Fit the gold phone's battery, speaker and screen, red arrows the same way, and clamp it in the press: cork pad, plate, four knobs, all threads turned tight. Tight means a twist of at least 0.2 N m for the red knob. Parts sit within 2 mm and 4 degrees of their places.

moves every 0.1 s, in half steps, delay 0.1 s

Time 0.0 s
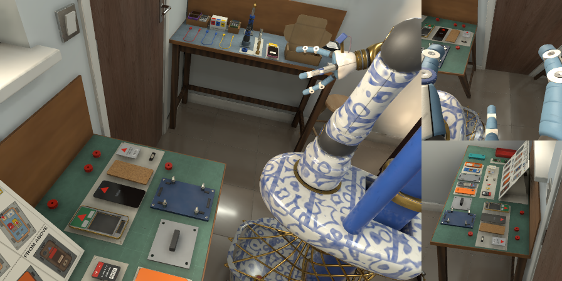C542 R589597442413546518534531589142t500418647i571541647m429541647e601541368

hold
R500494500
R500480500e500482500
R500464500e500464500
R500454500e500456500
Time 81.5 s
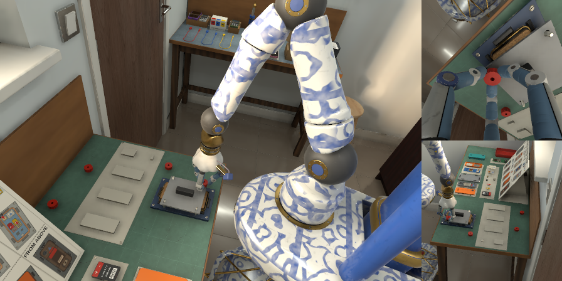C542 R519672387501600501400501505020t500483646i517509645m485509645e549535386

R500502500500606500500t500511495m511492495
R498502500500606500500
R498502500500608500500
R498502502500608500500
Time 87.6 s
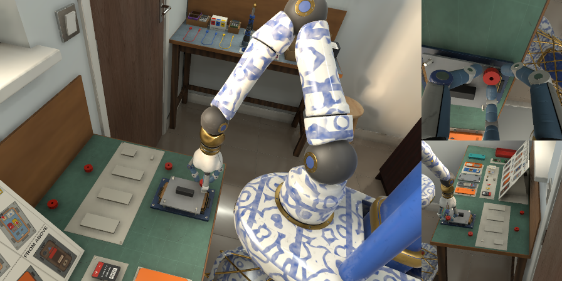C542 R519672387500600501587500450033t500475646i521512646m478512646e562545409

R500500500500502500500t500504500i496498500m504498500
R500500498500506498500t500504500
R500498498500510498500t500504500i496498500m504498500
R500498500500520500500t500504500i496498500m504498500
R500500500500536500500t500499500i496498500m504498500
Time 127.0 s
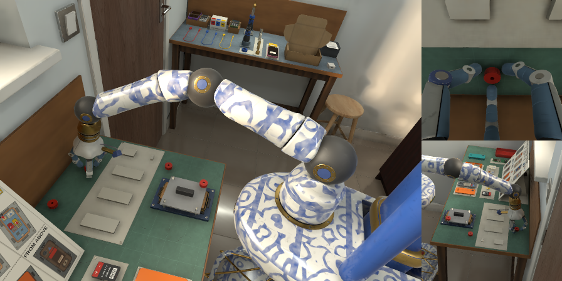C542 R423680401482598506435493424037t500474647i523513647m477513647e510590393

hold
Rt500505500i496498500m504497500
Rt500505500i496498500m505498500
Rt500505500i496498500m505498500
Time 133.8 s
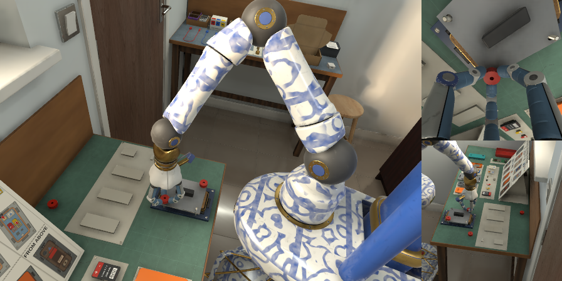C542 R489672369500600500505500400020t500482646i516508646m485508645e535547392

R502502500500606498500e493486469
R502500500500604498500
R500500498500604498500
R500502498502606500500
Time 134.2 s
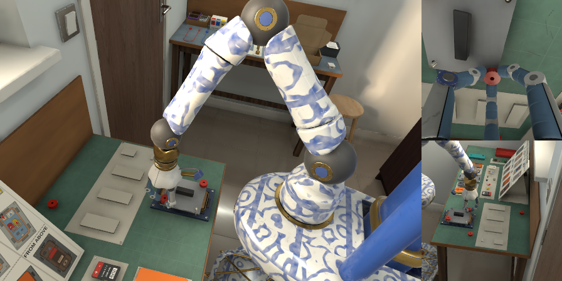C542 R489672369501600500433501426020t500482646i516509646m485509645e534544385

R500502498500606500500
R500500498500604498500i486493493m511492495
R500502498500604498500
R500502498500604500500
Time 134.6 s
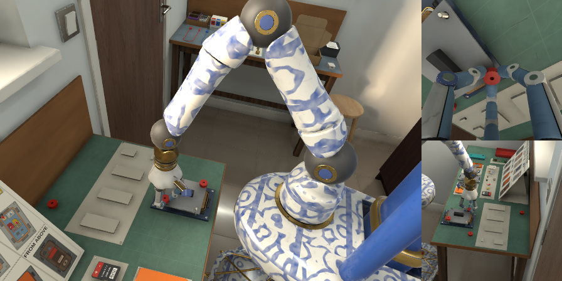C542 R489672369501600500401501486020t500482646i516508646m485509645e532542378

R500500498500604500500e495496472
R498502498500604500500
R498502500500604500500
R498502500500604500500
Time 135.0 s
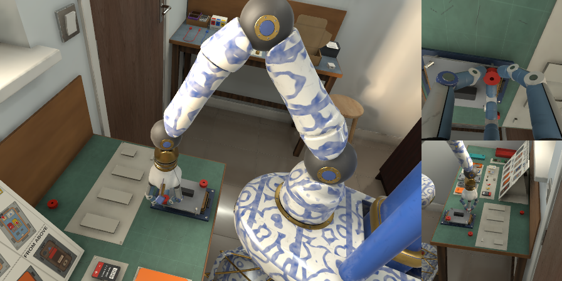C542 R489672369501600500421500561020t500482646i516509646m484508646e531540371

R498502500500606500500
R498502500500606500500
R498502500500604500500
R498502500502604500500
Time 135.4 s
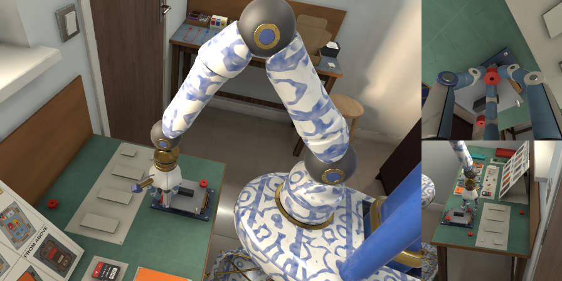C542 R489672368501600500488500599020t500482646i516509646m484508646e530540364

R498502500502604500500
R498502500500604500500e493502473
R498502500500604500500
R498502500500604500500
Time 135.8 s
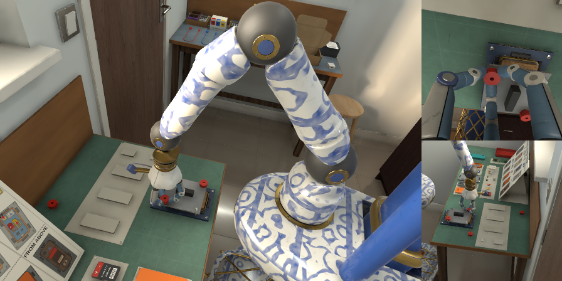C542 R489672368501600500570499572020t500483646i516509646m484508646e528540355

R500502500502604500500
R500502500502604500500
R500502500502598502500
R500502500500560502500
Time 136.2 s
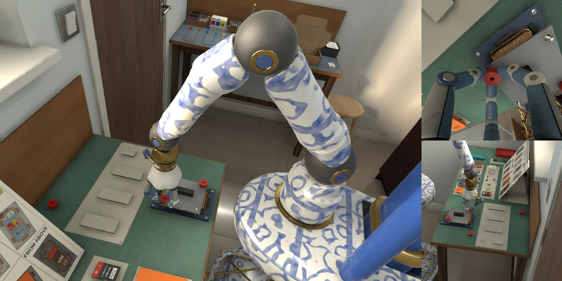C542 R489672368501600500599499511020t500483646i516509646m484509646e527541349

R500502500500522500500
hold
hold
R500502500500496500500t500509496i490494495m509494496
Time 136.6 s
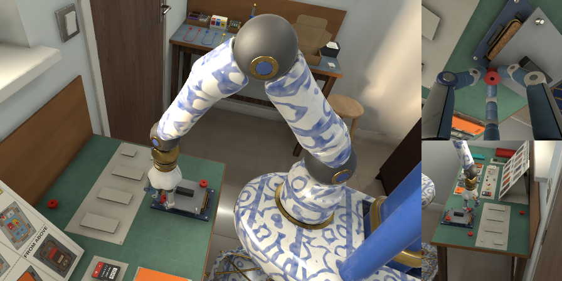C542 R489672368501600500600499493020t500483646i516509646m484509646e527542346

R500500500500494500500t500503499i496498499m503498499
R500500500500486500500t500499500i501500500m499500500
R500500500500470500500t500499500i501501500m499501500
R500500500500440500500t500498500i501501500m499501500e502496526
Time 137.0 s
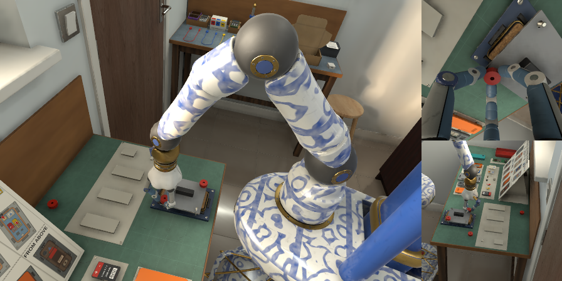C542 R489672368501600500600499501023t500481646i517510647m483509646e527541346

R500500500500410500500t500498500i502501500m498502500
R502500502500396500500t500497500i503501500m497502500
R502500500500394498500
R500500500500396498500t500497500
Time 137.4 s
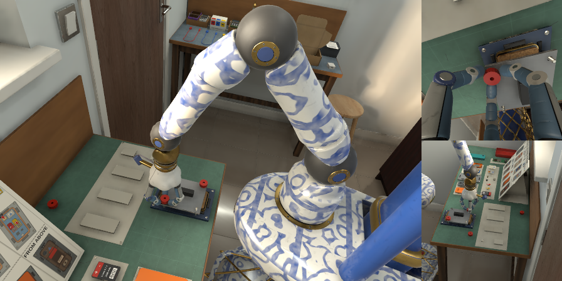C542 R489672368501600501571499570029t500478646i520512647m480511646e528540354

R500500500498396500500m499501500
R500500500498394500500t500498500m499501500
R500498500498394500500
R500498500498396500500
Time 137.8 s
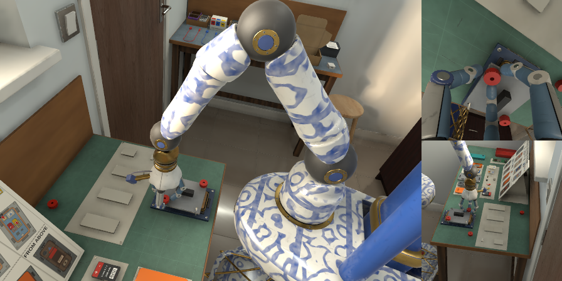C542 R489672368501600500499500600032t500476646i521512647m479512646e529540361

R500500500500396500500i501501500
R500500500500396500500e507504539
R500500500498396500500
R500500502498394500500
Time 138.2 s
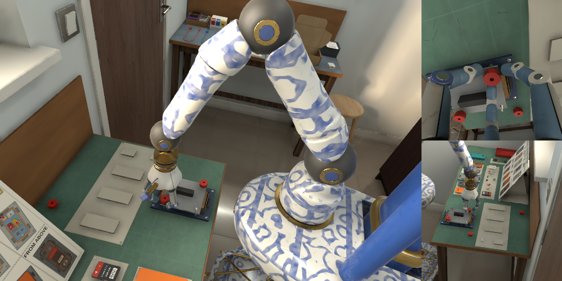C542 R489672368501600501428500569033t500475646i522513647m479512646e531540369

R500500500500394500500
R500500500500396500500
R502500500498396500500
R502500500498396498500
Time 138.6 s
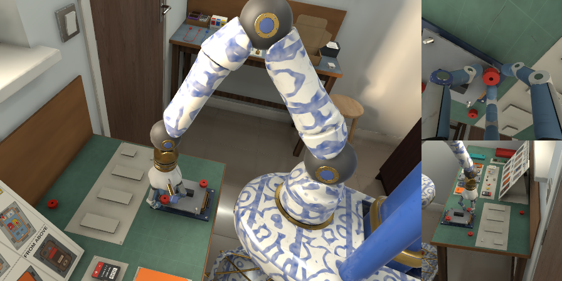C542 R489672369501600501400501506034t500475646i522513647m479512646e532541374

R500500500500396500500
R498500500500396500500
R500500502500394500500
R500498502498394500500
